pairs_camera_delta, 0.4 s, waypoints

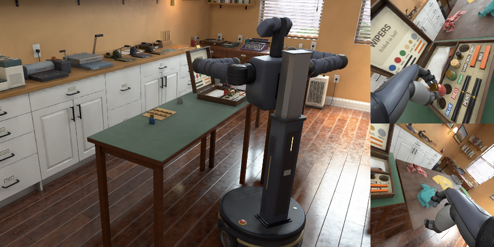R 667 -368 2422, -7 85 52, -23 -52 82, 39, tips 15 20 124, 24 74 126, 7 74 125, -10 40 66, -21 39 59. L 296 -257 2368, -3 93 36, 39 34 -85, 17, tips 15 -31 124, 24 -63 125, 6 -63 125, -10 -43 56, -22 -42 51. Base. Camera 1510, 3 -93 -37

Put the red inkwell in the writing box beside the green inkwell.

R: position x=+0 y=+0 z=-1 grip=-1 thumb thumb_x=+0 thumb_y=+0 thumb_z=+0 index index_x=+0 index_y=+0 index_z=+0 middle middle_x=+0 middle_y=+0 middle_z=+0 ring ring_x=+0 ring_y=+0 ring_z=+0 little little_x=+0 little_y=+0 little_z=-1 | L: position x=+8 y=+11 z=+16 rotation rx=+0.5 ry=+0.1 rz=+0.1 grip=-15 thumb thumb_x=+1 thumb_y=-15 thumb_z=-4 index index_x=-1 index_y=+7 index_z=-2 middle middle_x=+0 middle_y=+8 middle_z=-3 ring ring_x=+0 ring_y=+0 ring_z=-1 little little_x=+1 little_y=+0 little_z=+1 | base forward=+0 left=+0 turn_left=+0.0
